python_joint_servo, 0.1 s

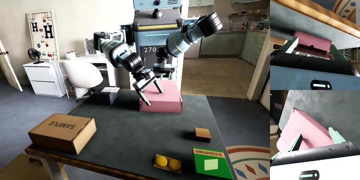R joints 115 20 -106 71 -63 51 -2, 608 -31 87, 5 50 -86, 66 -66 -35, 90. L joints 126 6 -124 131 38 -85 137, 408 15 86, 70 -9 -71, 5 100 -7, 110. Torso joints 420. Base. Camera 1214 -50 419, -90 -12 -43, -10 99 -6
right.servo_j([2.012, 0.357, -1.854, 1.231, -1.091, 0.898, -0.027])
right.gripper.move(0.090)
left.servo_j([2.200, 0.099, -2.156, 2.284, 0.663, -1.491, 2.388])
left.gripper.move(0.110)
torso.move(0.420)
base.move(0.000, 0.000, 0.000)

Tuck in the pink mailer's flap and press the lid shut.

right.servo_j([2.005, 0.359, -1.861, 1.235, -1.100, 0.891, -0.031])
left.servo_j([2.282, 0.254, -2.026, 2.331, 0.850, -1.331, 2.317])
torso.move(0.419)
